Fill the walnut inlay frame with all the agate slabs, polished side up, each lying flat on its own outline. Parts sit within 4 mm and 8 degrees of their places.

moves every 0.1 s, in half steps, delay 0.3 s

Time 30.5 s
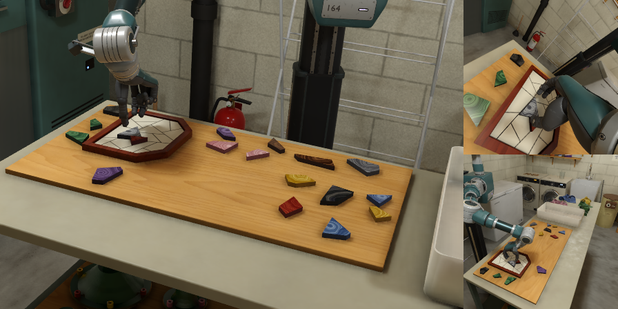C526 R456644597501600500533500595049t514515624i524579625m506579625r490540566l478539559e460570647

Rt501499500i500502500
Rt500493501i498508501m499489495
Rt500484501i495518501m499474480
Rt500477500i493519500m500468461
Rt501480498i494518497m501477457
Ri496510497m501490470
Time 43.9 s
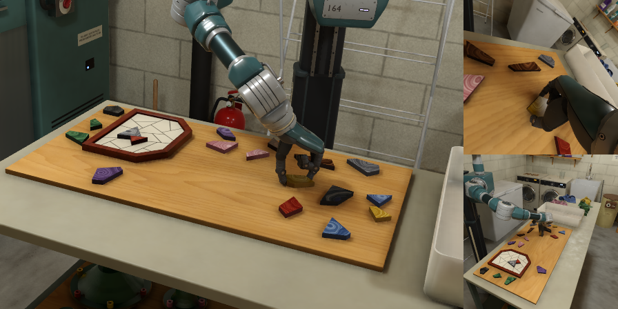C526 R548656556501600500594499534030t515515624i515576625m506544570r490540562l478539557e489580611

R503494503
R501486503
R501474503
R497464503500498500500
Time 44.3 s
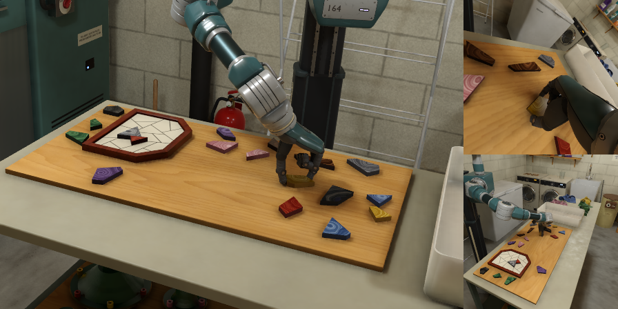C526 R548656556501600500594499534029t515516624i515576625m506544569r490541561l478540555e489580612

R480458510500492500500
R456458519500484500500
R420468532500472500500e466482527
R391480542500464500500e463482530
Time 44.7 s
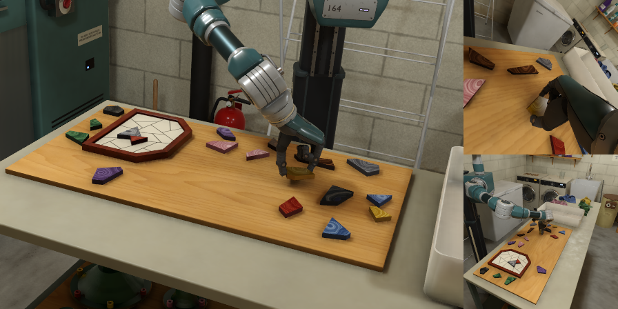C526 R546649557501600500593499536029t515516624i515576625m506544569r490541561l478540555e487577613

R375490547502458501500
R370496549502456501500
R369500551502454501500
R369500551502454501500
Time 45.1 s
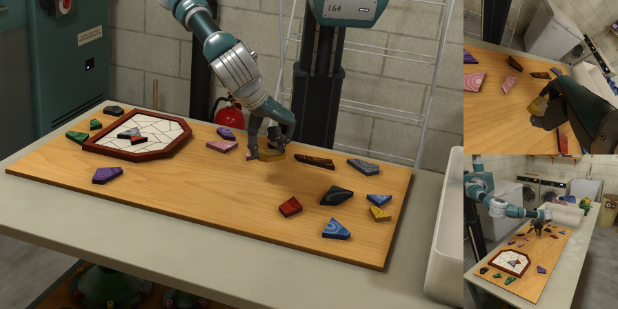C526 R525644565501600499582499558029t515516624i515576625m506544569r490541561l478540555e478573620

R367500550502454501500
R370502549501454503500
R377506547501456503500
R391510543501462503500
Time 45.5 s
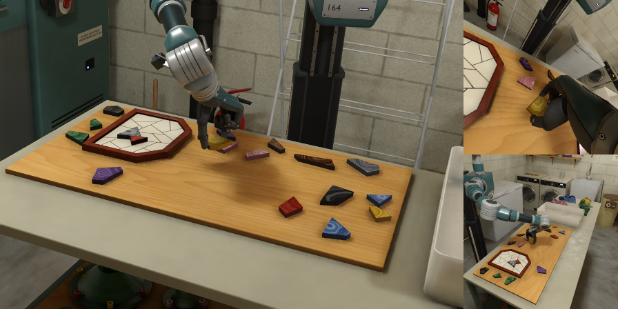C526 R497645575502600500559499581029t515516624i515576625m506544569r490541561l478540555e471572628

R422512533502472501500
R453512520501482503500
R480510508
R495506503499498502500
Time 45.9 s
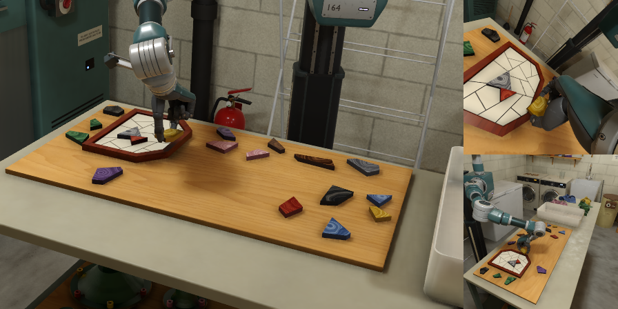C526 R474647583502600500535499594029t515516624i515576625m506544569r490541561l478540555e467572634

hold
hold
hold
R501504504497500497500
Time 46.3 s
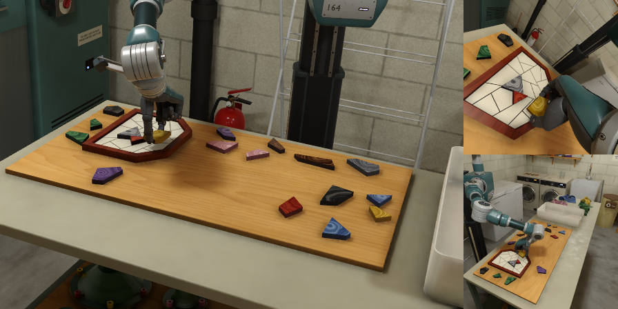C526 R471648584501600500531499595029t515516624i515576625m506544569r490541561l478540555e467573634

R501508504493500496500
R501510504495500496500
R503510503
R504510501
R504506499
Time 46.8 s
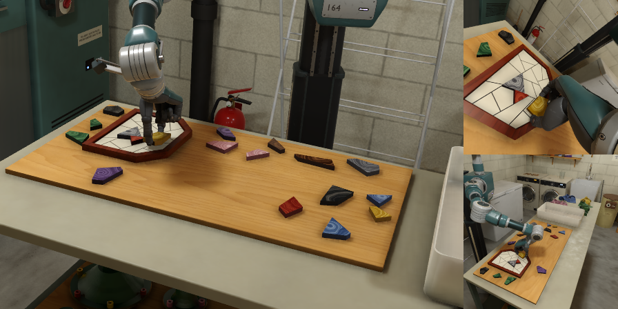C526 R471650584503600498531501595029t515516624i515576625m506544569r490541561l478540555e466573636

hold
Rt499504500i500497500m500500499
R503498503t500501500i500499500m500500499
Rt500499500i500501500m500500501
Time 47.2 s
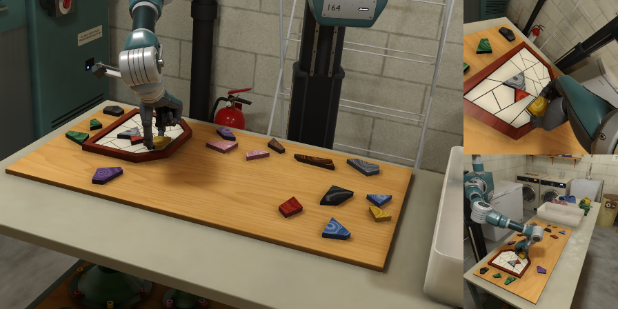C526 R471652584504600498531501595029t515516624i515576625m506544569r490541561l478540555e466574635

Ri500501500m500500501
Rt500498500i500502500
Rt500498500i500502500
Ri500502500m500500502r500500502l500500502
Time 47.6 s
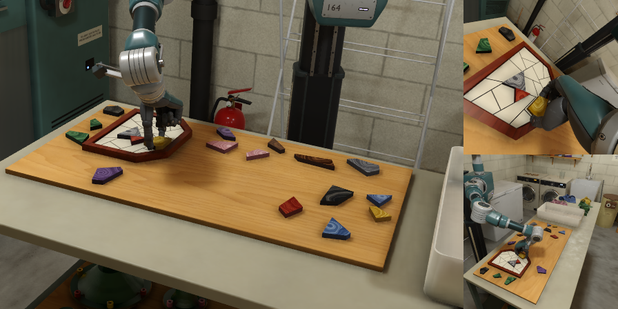C526 R471652584504600497531501595031t515515624i515578625m506544569r490541561l478540555e466574635

Ri500502500m500500504r500499503
Rm500500504
Rm500500503r500500502l500500502
Rm500500502r500500502
Rr500500502
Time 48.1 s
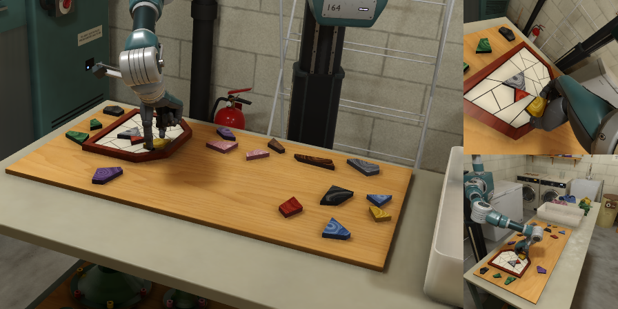C526 R471652584504600497531501595034t515513624i515580625m506544572r490540563l478540557e466574635

hold
Rl501499501
R503496503t500501500
R503492503
R501484504
R493476508498506499500t500503500i500497500
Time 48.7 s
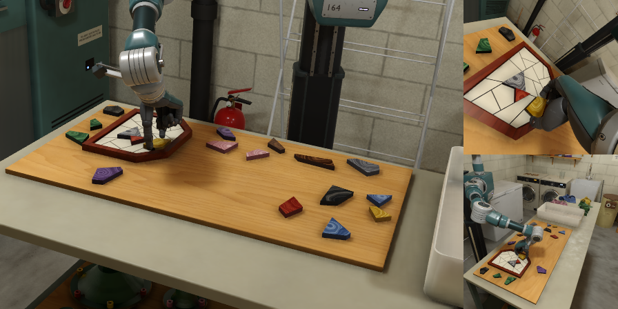C526 R471652584504600498531501595034t515513624i515580625m506544574r490540566l479540559e466574635

R465474528500524500500t500505500i500495500
R433476554502544501500i500495500
R408484574502558501500t500504500i500495500
R396494583502566501500t500504500i500495500
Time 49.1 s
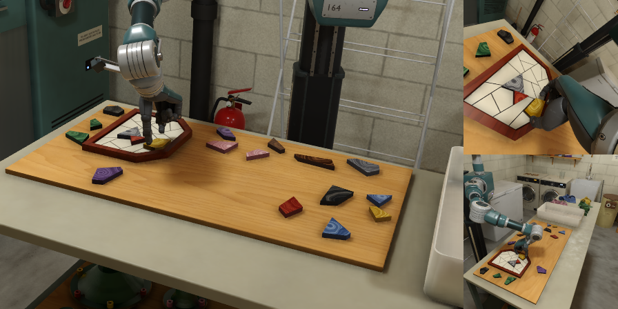C526 R468648586503600497538501592031t515515625i515578625m506544574r490540566l479539559e464573639

R392506584504570501500t500504500
R397516581504568501500i500496499
R414520568504556501500t501516497i502484497m500500498r500500498l500500499
R436518552501542503500t500503499i500497499m500500501r500500501l500500501
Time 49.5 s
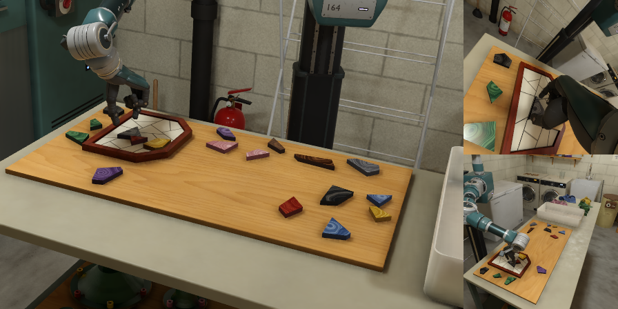C526 R447647602502600498576500565023t515520625i515572625m506544574r490540566l479539559e457572655

R467512529499522502500t501513497i501488498m500500498r500500498l500500499
R492506512499508502500t500493501i499508501m500500501r500500501l500500501
R504502501
Ri499509502
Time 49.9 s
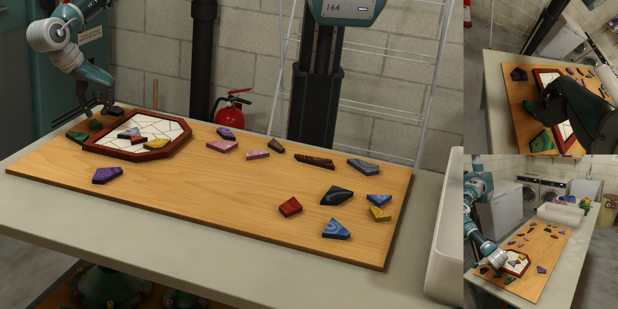C526 R432651613501600499592499538010t515529623i516564624m506543574r490540566l479539559e456573661

Rt499496501
hold
R503500503
R503504503
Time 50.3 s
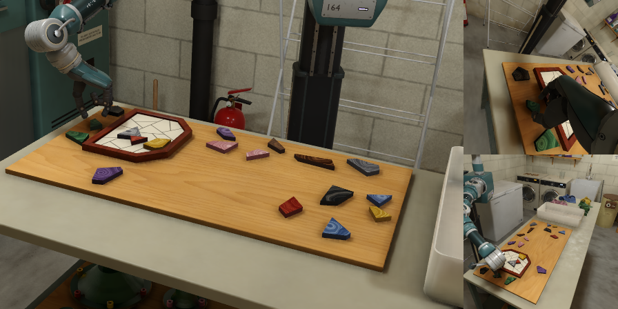C526 R432651613500600499593500538020t515522624i515571626m506543574r490540566l478539560e456573660

R503510503
R503516503
R503518503500498500500t500504500i500496500
R503514503t500506499i500495499r500500499l500500499
R503508503500500500500t500503500i500497500r499500500l501500500
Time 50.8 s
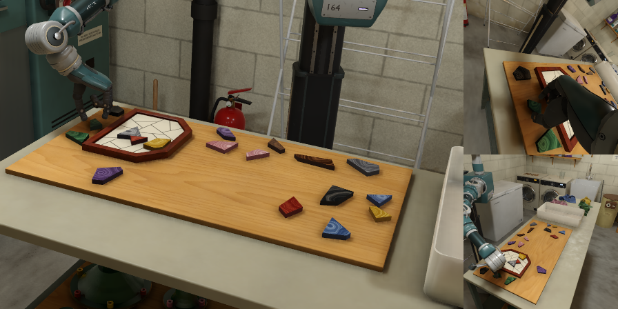C526 R432654613501600499593500538020t515522625i515571626m506543574r490540566l478539560e456574659

R504504501t500501500
Rr500500501
hold
Rt500503500i500496500
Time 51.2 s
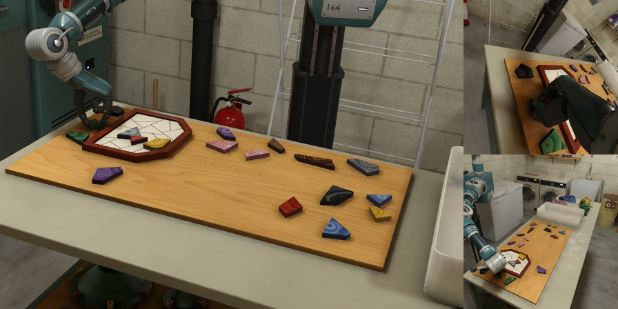C526 R432656613501600499592500538014t515526624i515568626m506543574r490540566l479539559e457575658

Rt500505500i500494500
Rt500505500i500494500
Rt500505500i500493500
Rt501504499i501495498r500500499l500500499
Ri501494498m500500497r500500497l500500498
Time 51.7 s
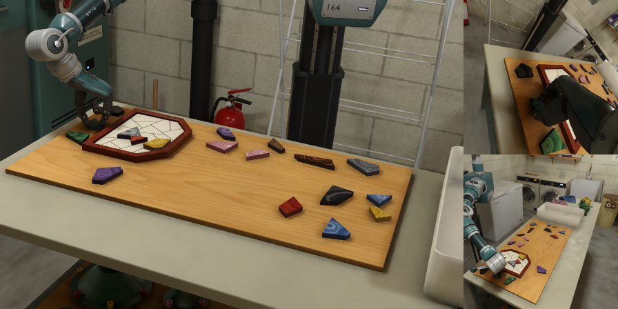C526 R432656613501600499592500538010t515529625i515564626m506543574r490540566l479539560e457575658

R503498503i501495498l500500497
Rt500505499i500496499m500500497r500500497
Rm500500497r500501498l500500498
hold
hold
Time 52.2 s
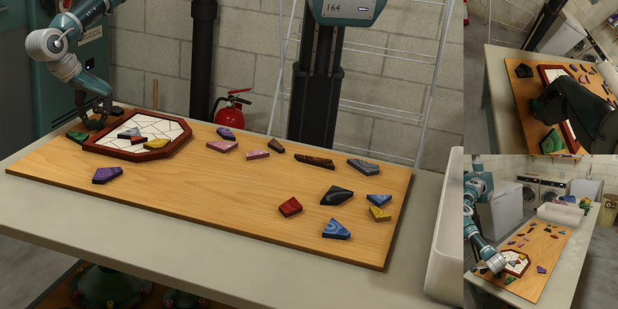C526 R432656613501600499592500538010t515528625i515563626m506544571r490540563l479539557e457575658

R503492503m500500498r500501498l500501499
R503484503
R504472501
R507462498500494500500
R517458487500476500500
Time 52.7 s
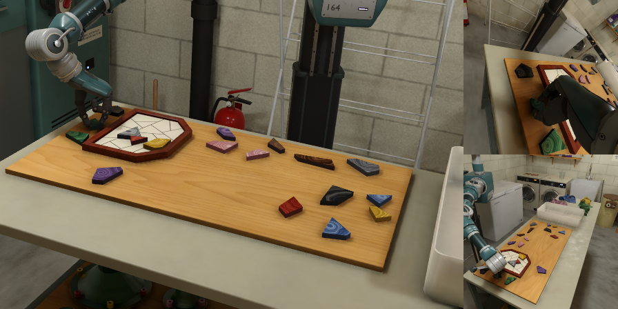C526 R432656613501600499592500538010t515529625i515563626m507544568r490541561l478540555e456575659

R529460472500456500500e506488468
R546470450500430500500
R558478435500408500500
R564490429502396501500
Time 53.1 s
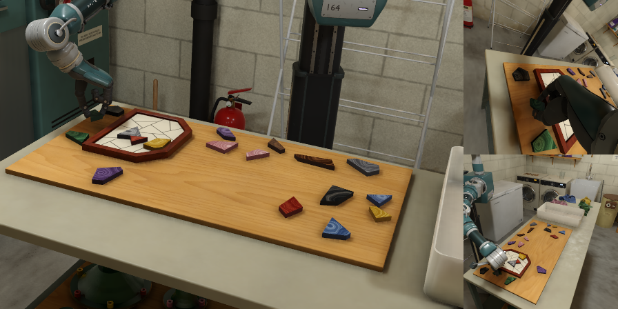C526 R434648611501600499587500549010t515529625i515563626m507544568r490542560l478540555e456572658

R564496429502394501500
R563500431502394501500e530490434
R561502430500394500500
R561504432500396500500
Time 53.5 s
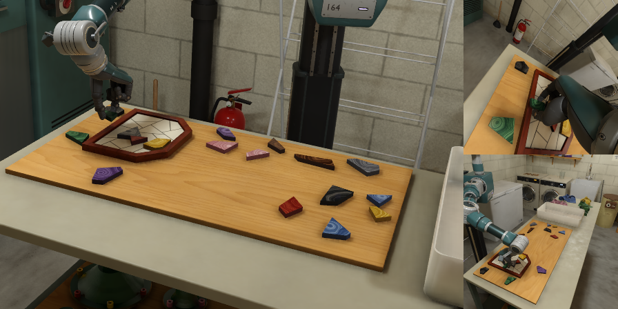C526 R445645597501600500537500593010t515529625i515563626m507544568r490542560l478540555e461571644

R557510437500404500500
R543512453500428500500
R529510472500456500500
R515508488500480500500
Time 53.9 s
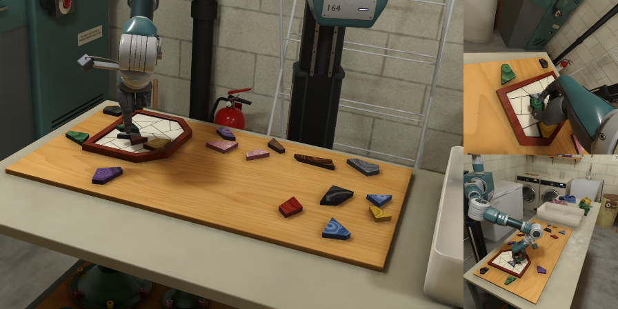C526 R458646582501600501462499593010t515529625i515563626m507544568r490542560l478540555e467569634

hold
R501502503498500499500
hold
hold
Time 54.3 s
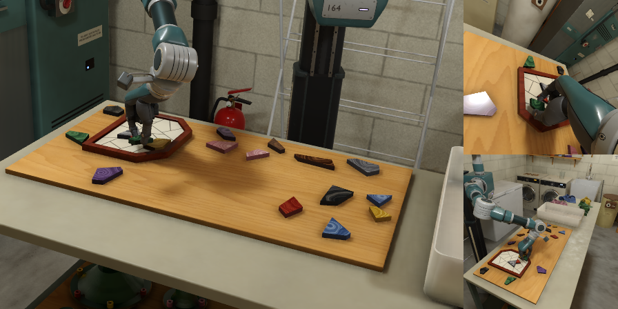C526 R463648576500600501437499578010t515529625i515563626m507544568r490542560l478540555e468570631

hold
R501500503498500499500
R501504503496498499500
R503506503496498499500
R504508501
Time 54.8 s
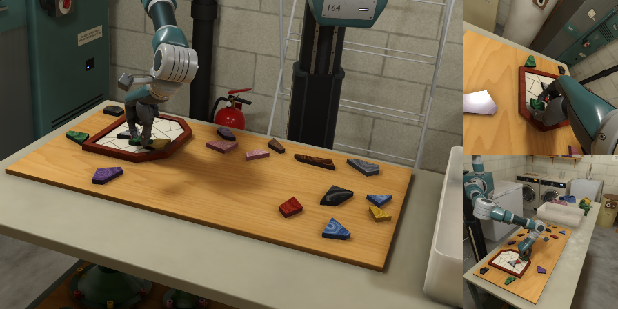C526 R463649576501600501437500578010t515529625i515563626m507544568r490542560l478540555e468570632

R504508501
R502508501
R504506501
R506504502
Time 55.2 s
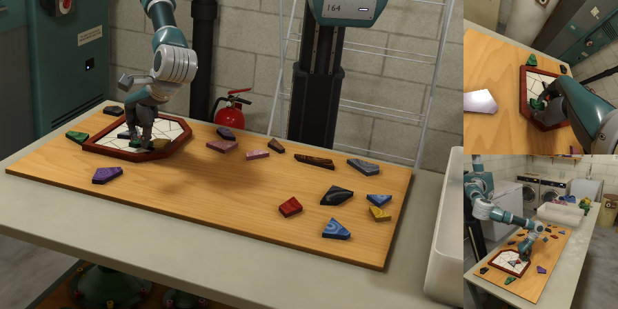C526 R463650576502600499437502577010t515529625i515563626m507544568r490542560l478540555e468570632

hold
R504500501t500504499i501497499
Rt500501500i500499500
Rt500499500i500501500
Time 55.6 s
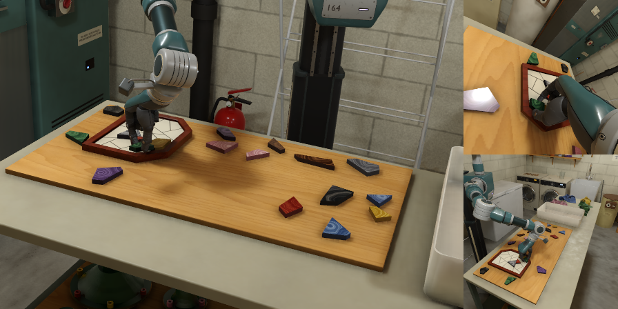C526 R463652576502600499437502577010t515529625i515563626m507544568r490542560l478540555e468571632

Rt500498500
Rt500498500i500502500
Rt500498500
Rt500500499m500500502r500500502l500500502
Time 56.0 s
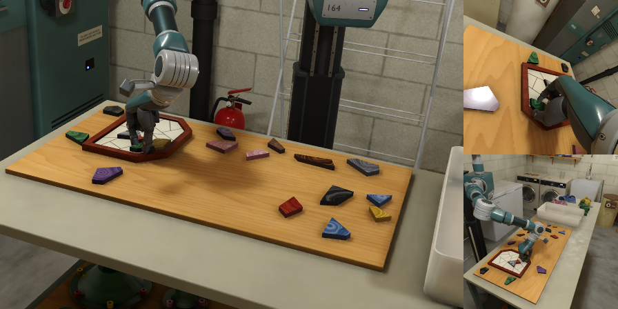C526 R464652576502600499437502577011t515528625i515564626m507544568r490542560l478540555e468571632

Rt500501500r500498503
Rm500500502r500498503
Rt500501500m500500502r500499503l500500502
Rm500500502
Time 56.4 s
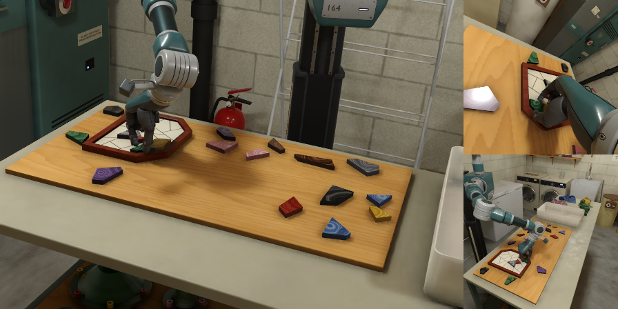C526 R464652576502600499437502577013t515527624i515566626m507544569r490541562l478540556e468571632

Rm500500502r500500502
Rm500500502l501499502
Ri500500499m500500502r500500501
R501496503m500500502
R501490503
R501482503
R501478504500496500500t500497500i499504500
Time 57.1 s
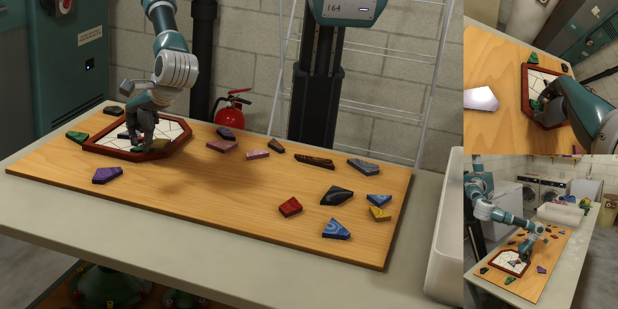C526 R463652576502600499437502577012t515528624i515566625m507543573r490540566l479539560e468571632

R491474508500482500500t500491500i499509500
R479476512500466500500t500491500i500509500
R463482521500442500500t500493500
R448488529500422500500
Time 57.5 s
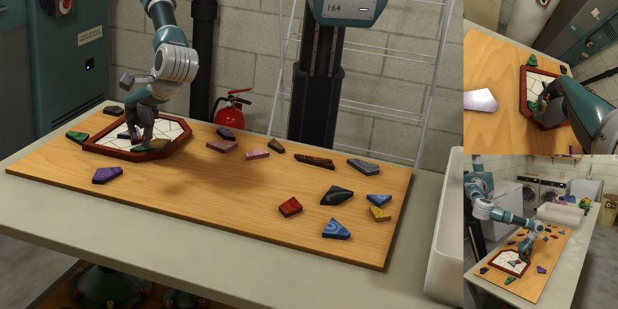C526 R463648576502600499433502574017t515525624i515569625m507544574r490540566l479539560e467569634

R440494533498408499500
R439498532497404501500
R439498532499402502500
R439500532499402502500
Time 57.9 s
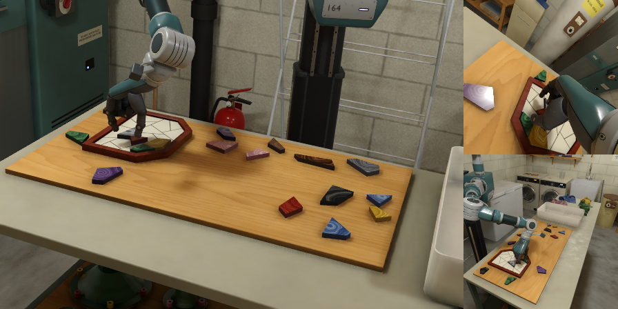C526 R452645581503600499405503530027t515518624i515575625m507544574r490540566l479539560e458568651

R439502532499402502500
R438506534499404502500e500520612
R441512531499410502500e504518590
R449518527497420501500e503504554
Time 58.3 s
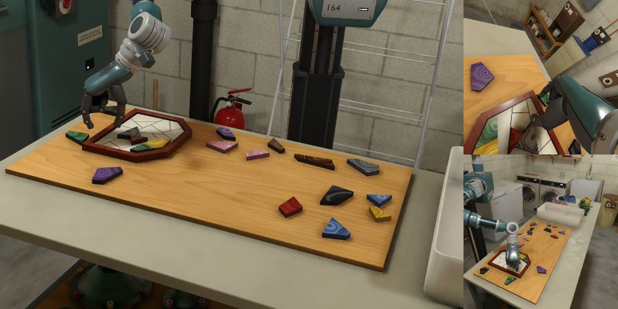C526 R439646588502600501408502460027t515518624i515575625m507544574r490540566l479539560e454570677

R462518519497442501500
R475516513497464501500
R488512504499482502500
R497508503500494500500
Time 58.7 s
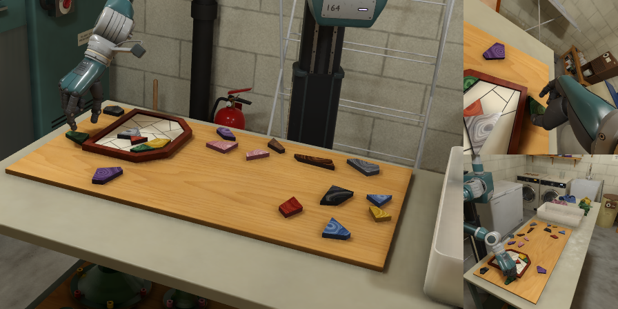C526 R427649593500600501444501417027t515518624i515575625m507544574r490540566l479539560e454571691

R504504501
hold
hold
hold
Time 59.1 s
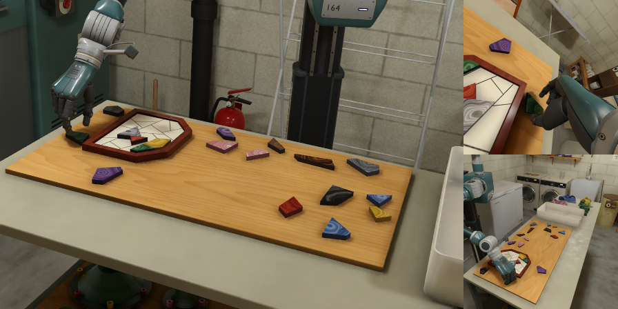C526 R426651594500600501451500413027t515518624i515575625m507544574r490540566l479539560e454571690

R501504503
R501510503498500499500
R501516503
R503518503t501503500i500498500
R503516503t500504500l500500499
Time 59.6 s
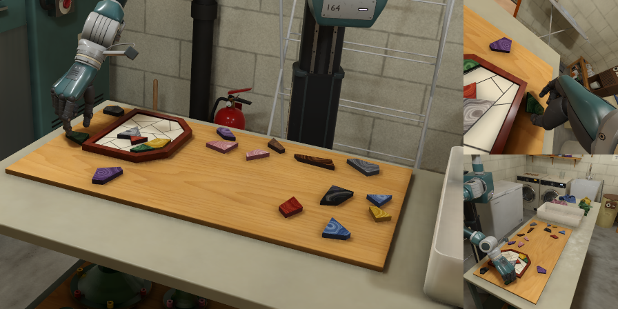C526 R426652594500600500451500413027t515518624i515575625m507544574r490540566l479539560e454571690

R504510501t500506499i500496500m500500498r500501498l500500498
Rt500501500i500501500m500500501r500501500l500499500
R504500501t500504500i500496500m499500500r500500499l500500499
Rt500498500i499500500m499500502r500500501l500500501
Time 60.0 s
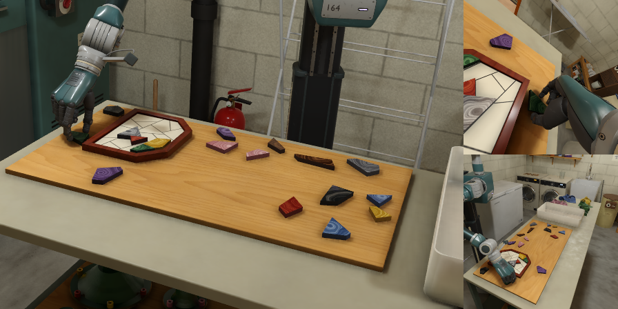C526 R425656594500600500451500413022t515522624i515573625m507544573r490540566l479539559e454571689

Rt500503500i500496500m500500499r499500500l500501500
Rt500501500i500499500m500500501r500500501l500500501
Rt500504500i500496500
Rt500504500i500496500
Rt500499500i500501500
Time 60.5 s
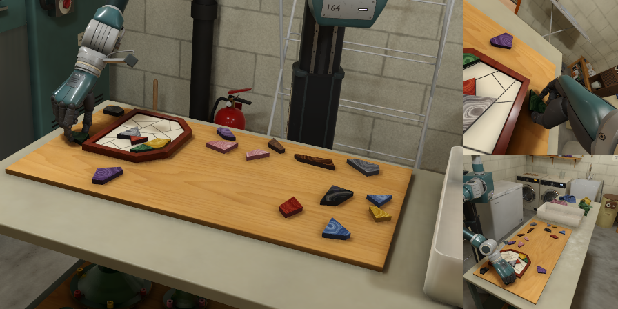C526 R426656594500600500451500413018t515524624i515571625m506543574r490540566l478539560e454571688

Rt500503499i500497499m500500499r500500499l500500499
Rm500500497r500500497l501500497
Rt500505499i500496499
Rm500500497r500500497
Rm500500497r499501498l500501498
Rr499501498
R502496501i501496500m500500498
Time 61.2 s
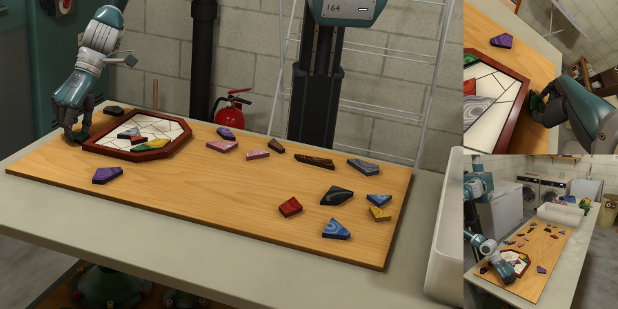C526 R426656594500600500451500413017t515525624i515570625m506543571r491540563l479539557e454571688

R502490501
R504480501
R504468501
R503460503499504502500
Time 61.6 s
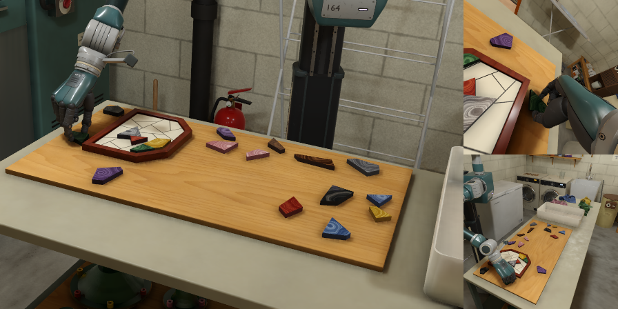C526 R425656594500600500451500413017t515525624i515570625m506543569r490541561l479540555e454571689

R504456506499512502500
R510464508500524500500
R516474510501540498500
R521486511500558500500
